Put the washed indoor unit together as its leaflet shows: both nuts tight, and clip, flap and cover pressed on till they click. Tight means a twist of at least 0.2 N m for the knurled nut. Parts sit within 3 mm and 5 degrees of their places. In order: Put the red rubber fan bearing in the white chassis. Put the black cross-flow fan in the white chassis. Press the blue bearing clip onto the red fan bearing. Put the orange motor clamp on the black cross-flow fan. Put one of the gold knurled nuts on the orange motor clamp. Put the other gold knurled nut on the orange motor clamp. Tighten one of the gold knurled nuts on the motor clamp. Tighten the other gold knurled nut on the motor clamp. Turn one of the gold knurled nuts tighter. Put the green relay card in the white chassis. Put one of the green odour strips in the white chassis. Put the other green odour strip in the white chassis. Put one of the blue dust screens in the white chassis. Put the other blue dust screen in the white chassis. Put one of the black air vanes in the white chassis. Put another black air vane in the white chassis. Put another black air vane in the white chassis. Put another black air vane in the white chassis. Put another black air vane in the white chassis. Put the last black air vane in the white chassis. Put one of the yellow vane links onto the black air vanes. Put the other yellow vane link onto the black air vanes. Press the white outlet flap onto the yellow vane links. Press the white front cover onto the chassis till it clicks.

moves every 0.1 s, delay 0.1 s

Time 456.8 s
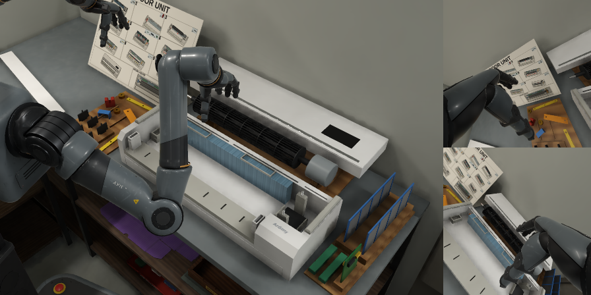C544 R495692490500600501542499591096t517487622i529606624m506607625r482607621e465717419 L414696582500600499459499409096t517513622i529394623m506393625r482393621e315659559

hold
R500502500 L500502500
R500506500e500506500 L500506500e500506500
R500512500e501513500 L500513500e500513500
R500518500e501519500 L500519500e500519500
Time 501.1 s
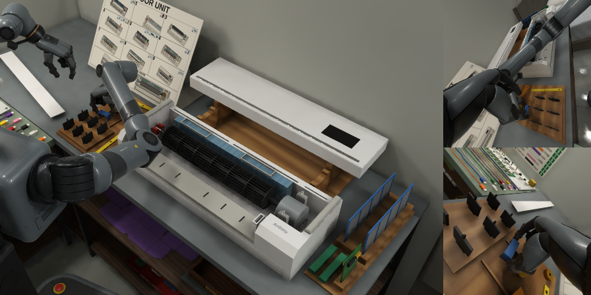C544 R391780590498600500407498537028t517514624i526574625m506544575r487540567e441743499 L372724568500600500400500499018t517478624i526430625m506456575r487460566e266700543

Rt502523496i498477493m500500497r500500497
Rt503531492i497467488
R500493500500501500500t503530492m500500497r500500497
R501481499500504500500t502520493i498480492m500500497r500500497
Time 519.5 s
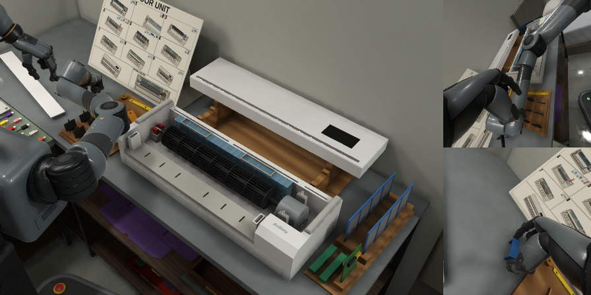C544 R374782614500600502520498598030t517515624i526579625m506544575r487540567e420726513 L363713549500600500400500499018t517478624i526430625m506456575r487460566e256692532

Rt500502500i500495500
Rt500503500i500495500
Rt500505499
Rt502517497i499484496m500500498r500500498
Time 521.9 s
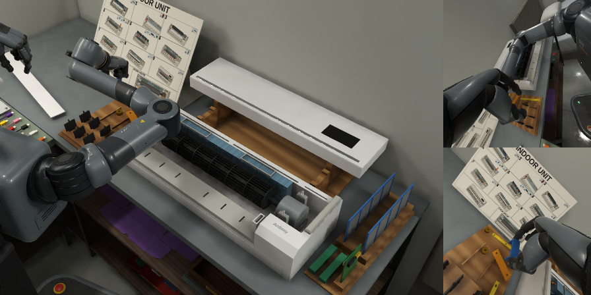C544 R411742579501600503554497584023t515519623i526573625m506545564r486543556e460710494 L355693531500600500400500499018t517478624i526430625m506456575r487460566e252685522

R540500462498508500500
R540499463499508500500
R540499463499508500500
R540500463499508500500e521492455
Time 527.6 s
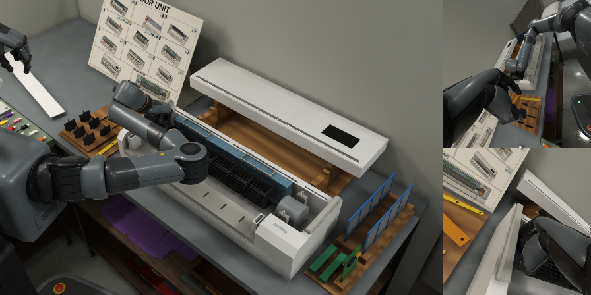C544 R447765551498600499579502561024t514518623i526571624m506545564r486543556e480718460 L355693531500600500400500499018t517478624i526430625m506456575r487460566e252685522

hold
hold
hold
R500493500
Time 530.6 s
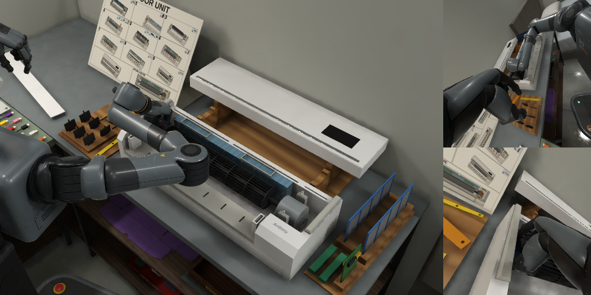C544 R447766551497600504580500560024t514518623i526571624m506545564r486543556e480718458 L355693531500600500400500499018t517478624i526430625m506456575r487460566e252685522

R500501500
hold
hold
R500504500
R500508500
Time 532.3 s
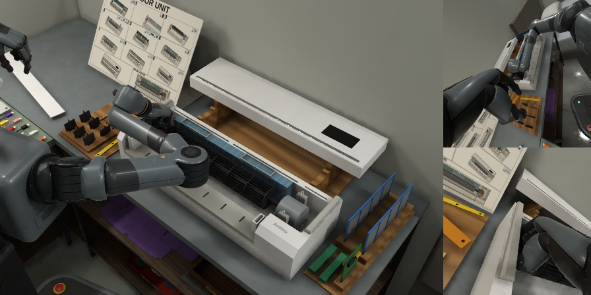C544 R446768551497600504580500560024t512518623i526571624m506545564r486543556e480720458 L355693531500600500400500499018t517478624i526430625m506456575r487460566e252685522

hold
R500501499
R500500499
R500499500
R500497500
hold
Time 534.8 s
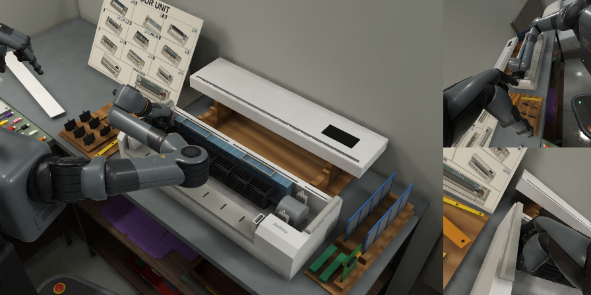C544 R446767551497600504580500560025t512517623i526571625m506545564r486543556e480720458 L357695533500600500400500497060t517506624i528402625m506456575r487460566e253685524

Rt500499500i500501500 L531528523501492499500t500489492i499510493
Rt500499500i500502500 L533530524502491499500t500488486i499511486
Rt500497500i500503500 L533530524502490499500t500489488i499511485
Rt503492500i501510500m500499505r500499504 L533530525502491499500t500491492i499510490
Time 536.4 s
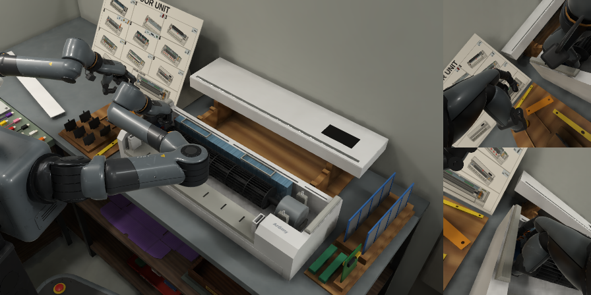C544 R447764551497600504580500560038t516509623i527583625m506544574r487540566e480719459 L414748575500600507416504445022t517480608i526427609m506456575r487460567e301711559

R500460500 L517545514502492499500
R499457500 L508548508502493499500
R499458500 L502549503502494499500
R500465500 L500543501501495499500
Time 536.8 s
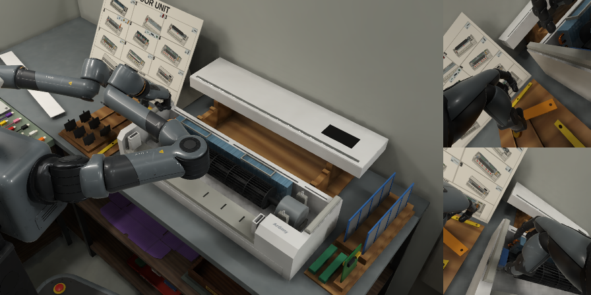C544 R446747551497600504580500560038t516509623i527583625m506544574r487540566e480712459 L421768580499600510423505436022t517480608i526427609m506456575r487460567e310720559

R500473500 L500533500
R500484500 L500519500
R500494500 L500508500
R500498500
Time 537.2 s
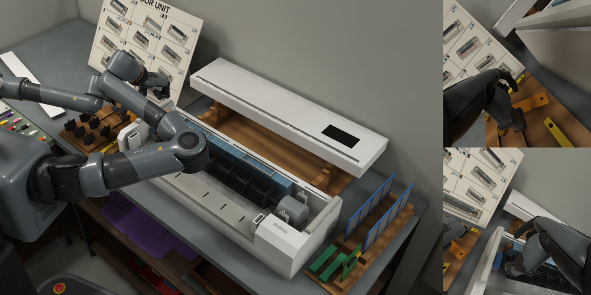C544 R446737551497600504580500560038t516509623i527583625m506544574r487540566e480708460 L421780580499599510425506434022t517480608i526427609m506456575r487460567e311728558

hold
hold
hold
L500504499
L500509498
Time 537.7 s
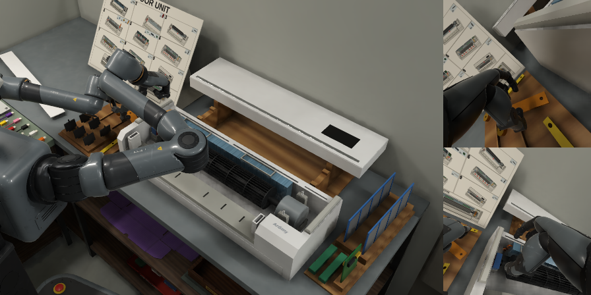C544 R446737551497600504580500560038t516509623i527583625m506544574r487540566e480707460 L421780580500599510425506434022t517480608i526427609m506456575r487460567e311728558

L500512498e501503499
L500511499e501503499
L500510500e501504499
L500510500e500505499
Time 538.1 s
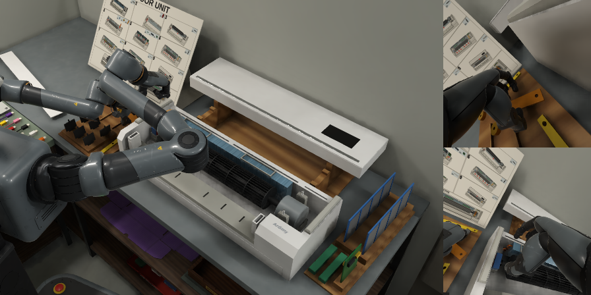C544 R447737551497600504580500560038t516509623i527583625m506544574r487540566e480707460 L421785580500599510425506434022t517480608i526427609m506456575r487460567e311730557

R500500500 L500507500e500503499
L500504500
hold
hold
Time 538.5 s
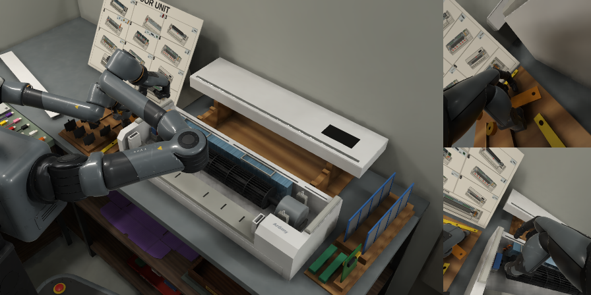C544 R447737551497600504580500560038t516509623i527583625m506544574r487540566e480707460 L421788580500599510425506434022t517480608i526427609m506456575r487460567e312731557

hold
Lt500496500i499505500
hold
Li499505500
Lt500497500i499505500
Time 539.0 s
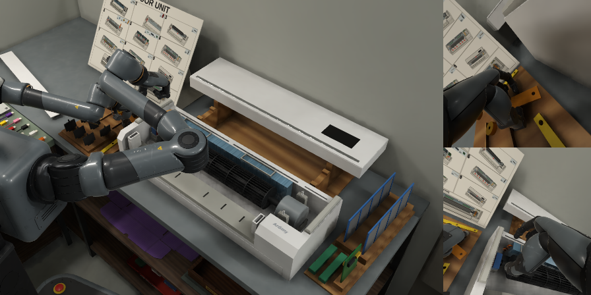C544 R447737551497600504580500560038t516509623i527583625m506544574r487540566e480707460 L421788580500599510425506434017t517477608i526431609m506456575r487460567e312731557

Li499505500
Lt500498500i499505500
Lt500501499i500501499
Lt501499499i500502498m500500498r500500498
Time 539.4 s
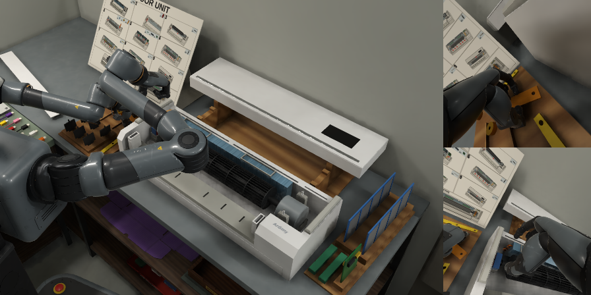C544 R447737551497600504580500560038t516509623i527583625m506544574r487540566e480707460 L421788580500599510425506434013t517476608i526436610m506456575r487460567e312731557

L499494499t501497499i500503498m500500497r500500497
L498482496t501496499i500504499
L497469491m500500497r500500497
L493461484t500497499i500505498m500500497r500500497
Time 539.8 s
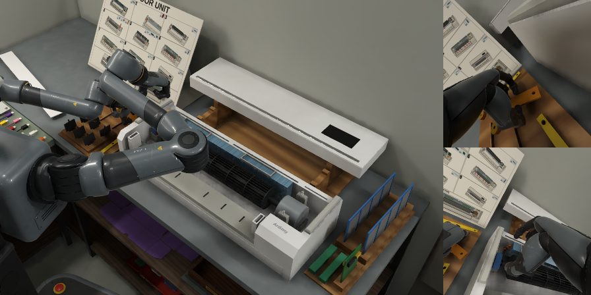C544 R447737551497600504580500560038t516509623i527583625m506544574r487540566e480707460 L420782578500599510425507434012t518474607i526436609m506456573r487460564e311730557

L491457480m500500497r500500497e491479504
L490456478500499500500m500500497r500500497e492477504
L491455478m500500497r500500497
L491454478
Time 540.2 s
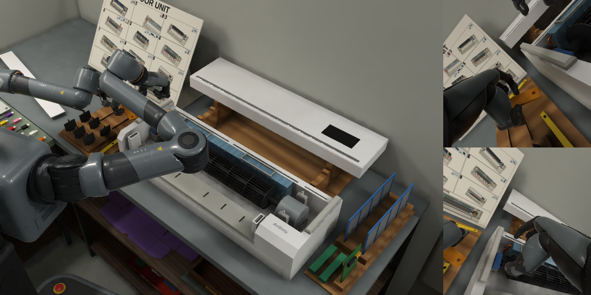C544 R446737551497600504580500560038t516509623i527583625m506544574r487540566e480707460 L416764570500599511426507433011t517473607i526436609m506456569r487460560e307722559

L491458480m500500497r500499498
L492466483
L495477489
L498489495
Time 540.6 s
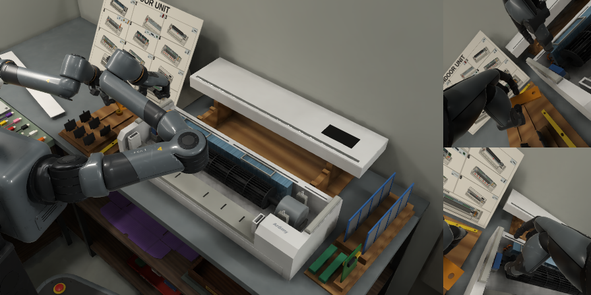C544 R446737551497600504580500560038t516509623i527583625m506544574r487540566e480708460 L413747562500599511426508433011t518473607i526435609m506456565r487459558e305714560

L500496499
hold
hold
hold
B497500498
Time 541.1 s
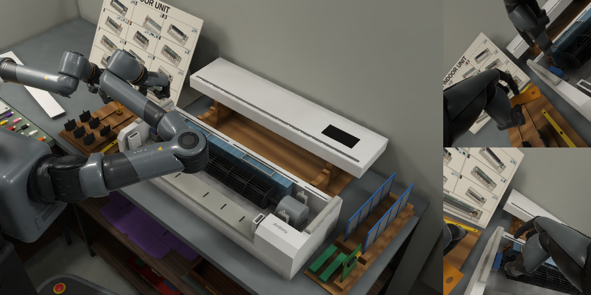C544 R447737551497600504580500560038t516509623i527583625m506544574r487540566e480708460 L412745561500599510426507433011t518473607i526435609m506456565r487459558e305713560

B487500495
B474500489
B461501484
B451501479
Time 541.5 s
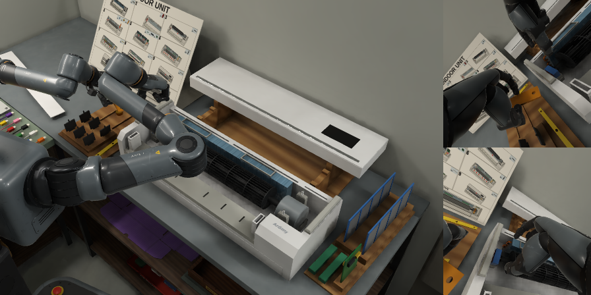C544 R446738546497600503581501559038t516509623i527583625m506544574r487540566e478708454 L412746557500600510425506434011t518473607i526435609m506456565r487459558e305713555

L499498496 B444501478
B440501477
B439502476
B442502477
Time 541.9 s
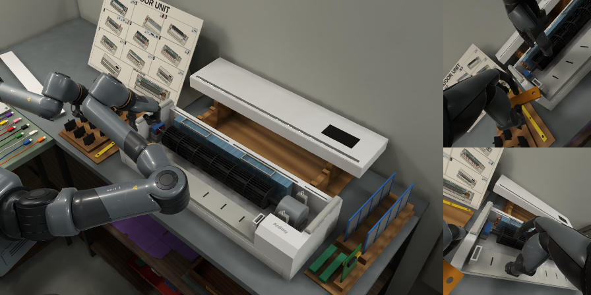C544 R442737517497600504585500553038t516509623i527583625m506544574r487540566e467708424 L408745530501599510421507439011t518473607i526435609m506456565r487459558e302713537

B448501481
B457501486
B469501489
Lt499499500r500499500 B482500493
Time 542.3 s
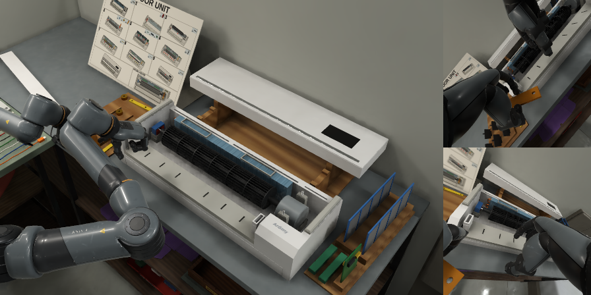C544 R435736489498600505588500548038t516509623i527583625m506544574r487540566e456708396 L403745504501599511417507445011t518473607i526435609m506456565r487459558e297713519

B494500498
B500500491
B501500478
L501500499500501500500 B501500463
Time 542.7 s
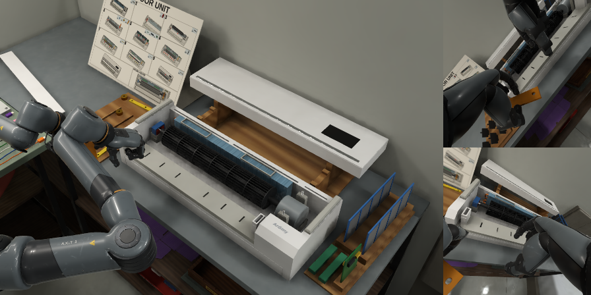C544 R435737484498600504589500546038t516509623i527583625m506544574r487540566e453708389 L403745500502599510416507446011t517473608i526436609m506456565r487458558e297713516

R501499496 B501500451
B502500441
R501500499 L501500499 B502500435
B502500429
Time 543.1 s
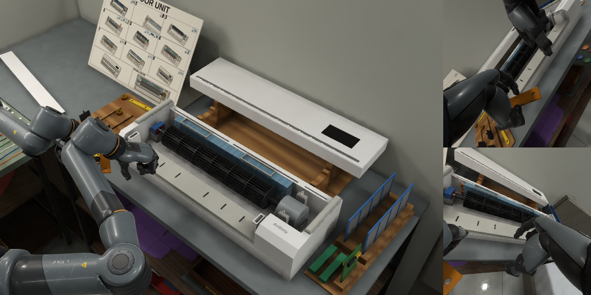C544 R447737468498600504594500533038t516509623i527583625m506544574r487540566e451708372 L417745488503599510409507459011t516473608i526436609m506456565r487458558e314713518

B502500426
B502500424
R500500499 B501500426
B501500429
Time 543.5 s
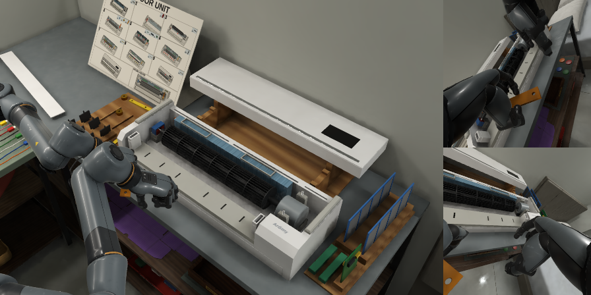C544 R461737439499600505599500512038t516509623i527583625m506544574r487540566e444708344 L436745465505599509402507480011t516473608i526436609m506456565r487458558e343713518

B501500435
B502500443
B501500454
B501500465
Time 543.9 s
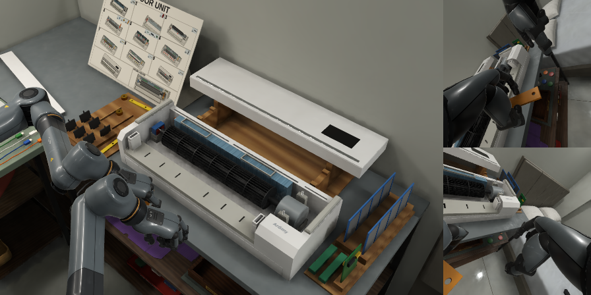C544 R467737411500600505600500492038t516509623i527583625m506544574r487540566e432708321 L449745442507599508400507500011t516473608i526436609m506456565r487458558e368713512

R499499502 B501500477
L499499502 B501500490
R500500502 B504500498
L499500502 B514500501
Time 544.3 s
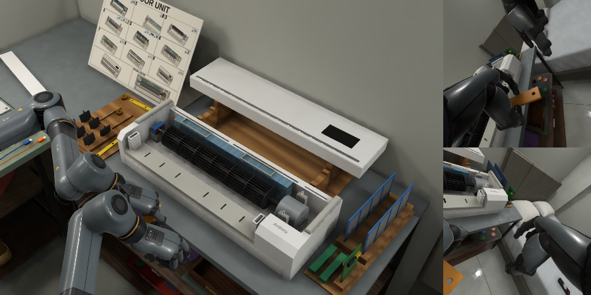C544 R468737400501600505599500484038t516509623i527583625m506544574r487540566e426708314 L452745432507599507401507508011t516473608i526436609m506456565r487458558e377713508

B526500500
B537500499
B546500498
B554500498
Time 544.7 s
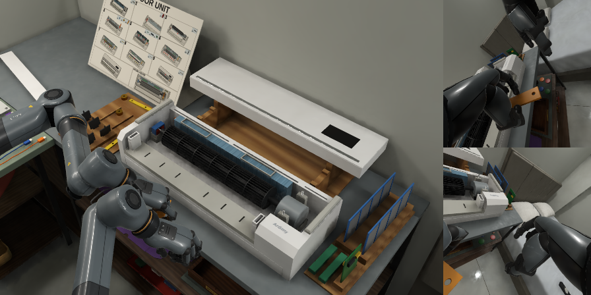C544 R478736404501600505599500484038t516509623i527583625m506544574r487540566e436708317 L461745436508599507401507508011t516473608i526436609m506456565r487458558e386713512

B559500498
B562500498
B563500499
B562500499
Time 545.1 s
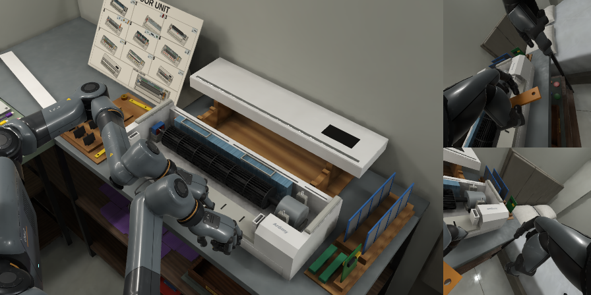C544 R502737412501600505599500484038t516509623i527583625m506544574r487540566e460708325 L486745444508599507401507508011t516473608i526436609m506456565r487458558e410713520

B559500498
B553500498
B546500499
B535500499
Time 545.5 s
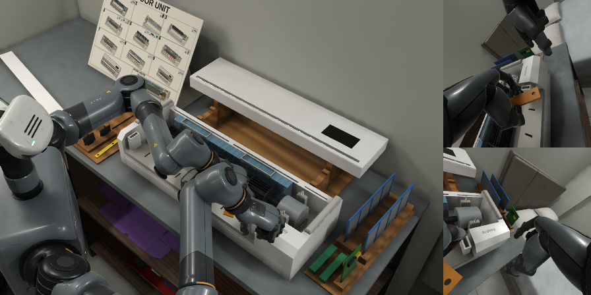C544 R527737420500600505599500483038t516509623i527583625m506544574r487540566e484708334 L511746452507599507401507509011t516473608i526436609m506456565r487458558e435713529

B525500500
B513500500
hold
hold
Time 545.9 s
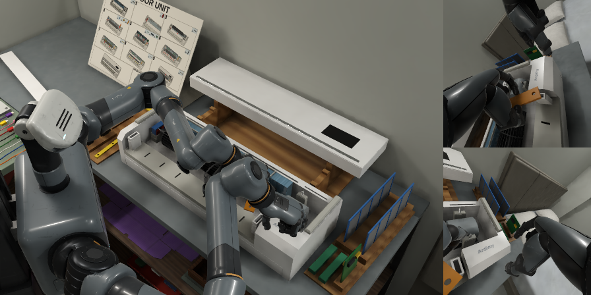C544 R538737424500600505599501483038t516509623i527583625m506544574r487540566e495708337 L522746456507600507401507509011t516473608i526436609m506456565r487458558e447713532

hold
hold
hold
L508501501499504499500 B500500500
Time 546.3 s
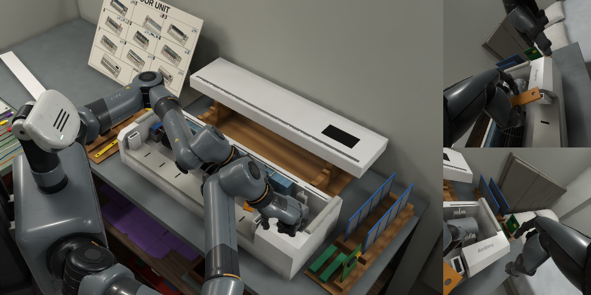C544 R537737424501600505599500483038t516509623i527583625m506544574r487540566e494708337 L521745455508599507401507509011t516473608i526436609m506456565r487458558e446713532

L516502502497508498500
L525504504495511498500
L531506505494514497500
L533506506494515496500
